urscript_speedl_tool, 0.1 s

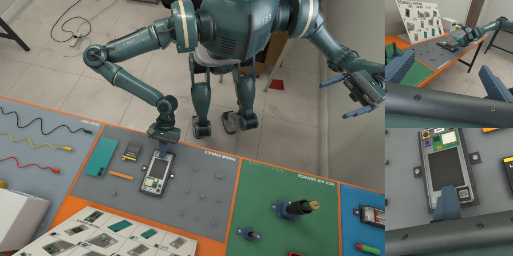R -137 766 257, -17 77 -62, -96 1 27, 0. L 428 537 356, -95 12 -30, -30 3 95, 110. Base. Camera 797, -2 90 44, 100 2 0

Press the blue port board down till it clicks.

speedl(in_tool([-0.009, 0.000, 0.019, 0.00, 0.00, 0.00]), a=5) # right
rq_move(255) # right
speedl(in_tool([0.000, 0.000, 0.000, 0.00, 0.00, 0.00]), a=5) # left
rq_move(0) # left
set_base([0.000, 0.000, 0.00])
